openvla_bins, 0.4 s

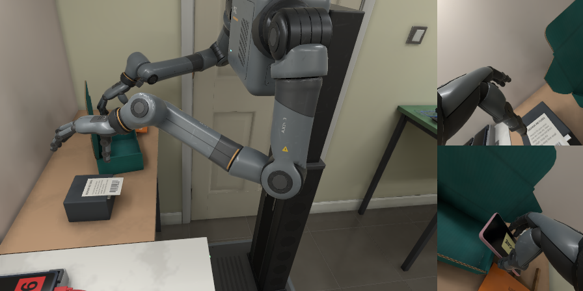R -403 -121 1119, -6 84 53, -97 9 -24, 67, tips 16 7 124, 28 92 125, 6 88 125, -16 85 121. L -349 10 740, -47 75 47, 88 40 25, 96, tips 17 13 122, 29 -106 123, 6 -107 125, -18 -107 121. Base. Camera 626, 6 -84 -53

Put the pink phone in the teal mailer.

154 171 74 129 115 120 139 128 128 128 128 128 128 128 128 128 128 126 128 128 128 128 128 128 128 255 128 128 128 128 128 128 128 128 128 128 128 128 128 128 128
